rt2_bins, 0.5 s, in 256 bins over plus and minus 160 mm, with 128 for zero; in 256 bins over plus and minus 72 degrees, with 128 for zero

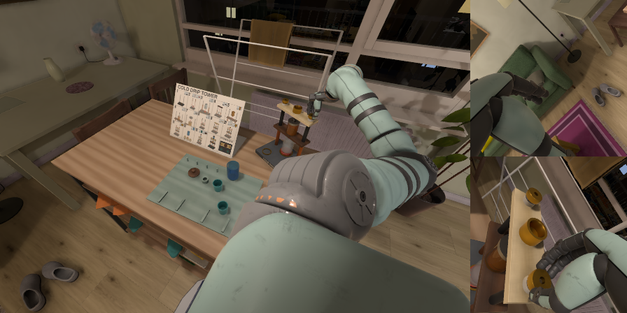R 50 -764 284, 0 0 -100, 45 -89 0, 20, tips 11 23 104, 21 55 105, 5 56 104. L 460 318 527, 0 0 -100, -100 0 0, 81, tips 13 10 103, 18 -89 104, 3 -90 105. Base. Head -63 46. Camera 29 -73 699, 31 -62 -72, -89 -46 0

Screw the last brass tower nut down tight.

0 129 128 127 128 128 84 243 128 124 131 128 131 129 128 130 129 129 128 128 128 128 128 0 128 128 128 128 128 128 128 128 128 128 128 128 128 128
